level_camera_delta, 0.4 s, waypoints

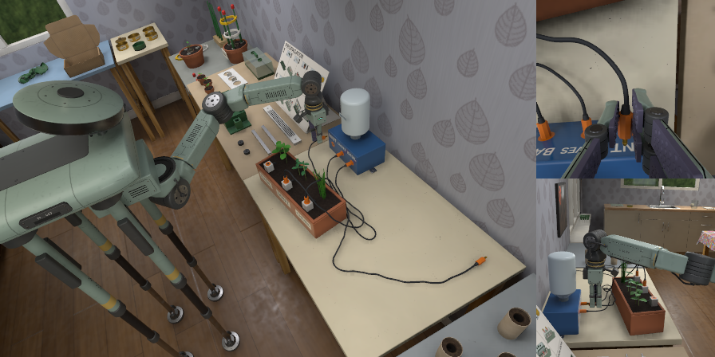R 27 881 1044, 0 100 -1, -34 1 94, 13. Base. Camera 1001, -14 71 69, 98 20 0

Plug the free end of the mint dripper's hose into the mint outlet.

R508563509501491500488 B500500500
